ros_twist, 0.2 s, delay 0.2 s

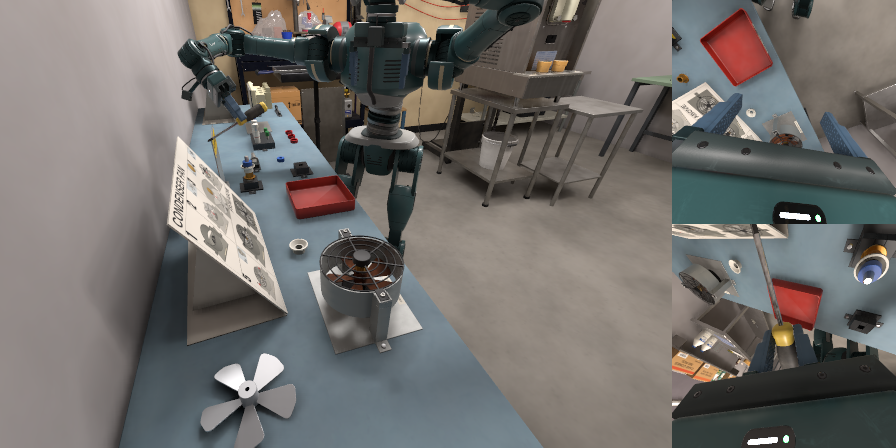R 453 -298 263, 2 64 -77, -56 -63 -54, 27. L 406 95 379, 0 0 -100, 0 100 0, 110. Base. Camera 1192 317 508, -76 -32 -56, -39 92 0

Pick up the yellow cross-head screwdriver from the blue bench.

right_twist: {linear: {x: 0.009, y: 0.204, z: 0.004}, angular: {x: 0.72, y: 0.86, z: -0.87}}
right_gripper: {position: 0.001}
left_twist: {linear: {x: 0.000, y: 0.000, z: 0.000}, angular: {x: 0.00, y: 0.00, z: 0.00}}
left_gripper: {position: 0.110}
cmd_vel: {linear: {x: 0.000, y: 0.000}, angular: {z: 0.00}}
